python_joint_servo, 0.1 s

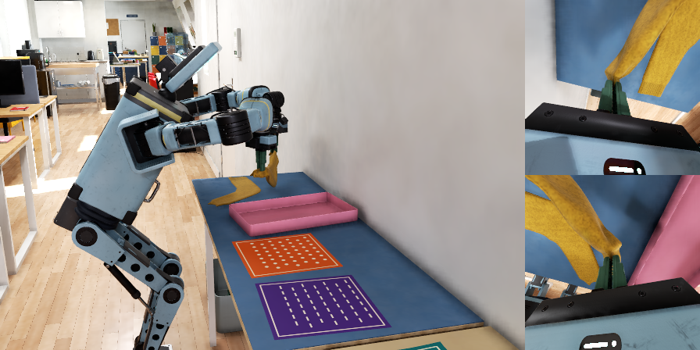R joints 138 45 -96 115 103 -92 31, 458 -194 129, -1 -2 -100, 61 -79 1, 4. L joints 132 21 -92 82 99 -93 -24, 569 88 131, 0 0 -100, -100 -8 0, 4. Torso joints 328. Base. Camera 104 -1976 589, 19 95 -26, 98 -20 -1
right.servo_j([2.414, 0.789, -1.668, 2.005, 1.795, -1.603, 0.548])
right.gripper.move(0.004)
left.servo_j([2.312, 0.366, -1.598, 1.428, 1.726, -1.623, -0.421])
left.gripper.move(0.004)
torso.move(0.328)
base.move(0.000, 0.000, 0.000)

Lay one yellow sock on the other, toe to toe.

right.servo_j([2.432, 0.832, -1.645, 2.083, 1.823, -1.626, 0.549])
left.servo_j([2.325, 0.408, -1.575, 1.570, 1.751, -1.638, -0.277])
